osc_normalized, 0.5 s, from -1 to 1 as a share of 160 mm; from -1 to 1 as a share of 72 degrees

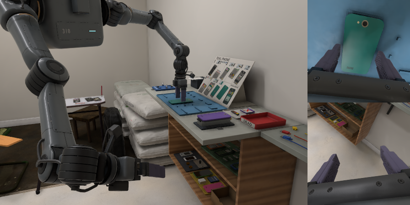R 592 -242 59, 14 84 -52, 92 8 37, 94. L 272 556 35, 0 0 -100, 77 -64 0, 80. Base. Camera 918 -653 412, -55 78 -28, 82 57 -3

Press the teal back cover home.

[0.000, 0.000, 0.000, 0.000, 0.000, 0.000, -1.00, 0.001, 0.000, -0.032, 0.000, 0.000, 0.000, 0.11, 0.000, 0.000, 0.000]
